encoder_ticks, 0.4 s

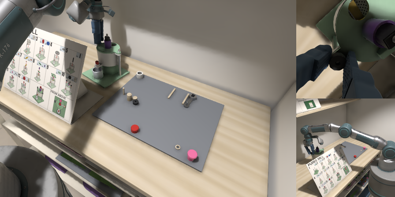R joints -26 65 36 0 89 -93, 682 312 157, -15 -8 -99, -87 -47 17, 23. Torso joints 234. Base. Camera 113 -322 546, 64 36 -68, 54 -84 6
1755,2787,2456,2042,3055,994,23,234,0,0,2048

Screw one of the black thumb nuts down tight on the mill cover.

1769,2782,2468,2097,3039,1305,14,234,0,0,2048
